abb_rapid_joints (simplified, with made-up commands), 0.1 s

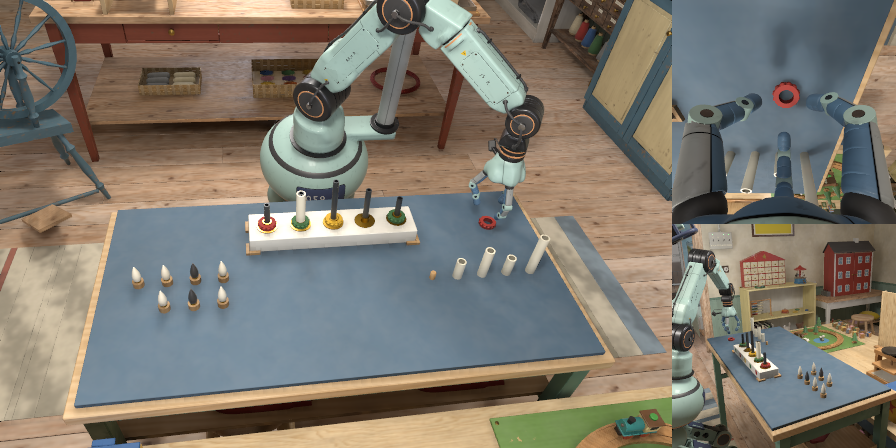R joints -51 23 98 -11 53 -2, 303 386 81, 0 -1 -100, 50 86 0, 57, tips 0 -37 147, 32 18 146, -32 18 147. Torso joints 162. Base. Camera 1191 -202 913, -71 16 -69, 16 99 6
MoveAbsJ [-51.4,22.6,98.1,-11.4,53.1,-2.0], v10, fine, tool0;
g_MoveTo 57.5;
Set_thumb [0.0,-37.0,146.9];
Set_index [31.6,18.5,146.4];
Set_middle [-31.6,18.4,146.8];
Set_torso [162.1];
Set_base [0.0,0.0,0.0];

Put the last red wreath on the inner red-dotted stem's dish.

MoveAbsJ [-51.3,24.4,98.4,-11.5,50.4,-1.1], v150, fine, tool0;
g_MoveTo 57.4;
Set_thumb [0.0,-37.3,146.8];
Set_index [31.7,18.5,146.3];
Set_middle [-31.7,18.5,146.8];
